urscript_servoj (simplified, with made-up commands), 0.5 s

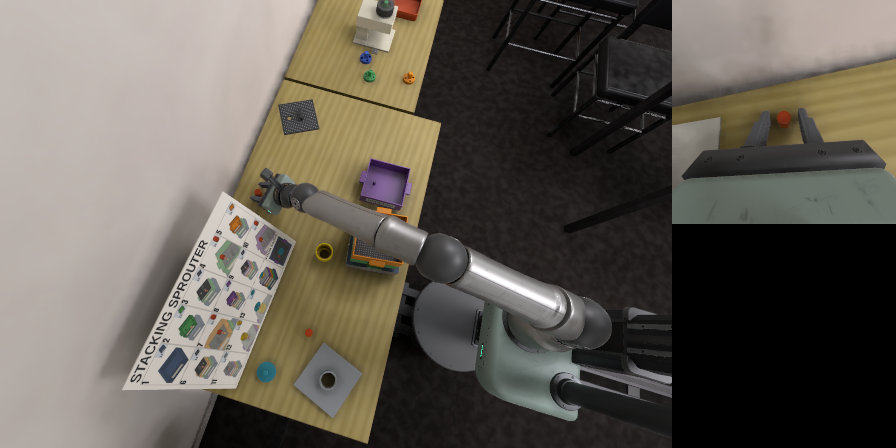R joints 1 68 -19 52 48 14 147, 896 -139 24, 75 -12 -64, -16 -99 0, 40. Torso joints 424. Base. Camera 596 154 906, 5 -29 -96, -96 -29 4
servoj([0.0225, 1.1861, -0.3269, 0.9135, 0.8314, 0.2508, 2.5621])
rq_move(163)
set_torso([0.424])
set_base([0.000, 0.000, 0.0000])

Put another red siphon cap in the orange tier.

servoj([0.0257, 1.1915, -0.3202, 0.9126, 0.8331, 0.2442, 2.5567])
rq_move(255)
